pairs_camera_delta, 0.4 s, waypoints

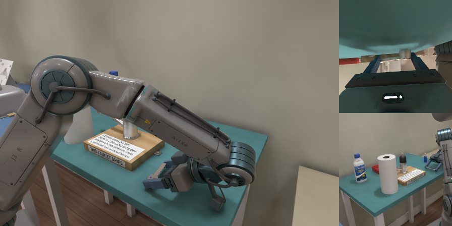R -28 162 557, -73 27 63, -54 32 -77, 85. Camera 385, 1 -92 -38

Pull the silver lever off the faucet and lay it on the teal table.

position x=+0 y=+4 z=+2 rotation rx=-0.1 ry=+0.2 rz=-0.1 grip=-10
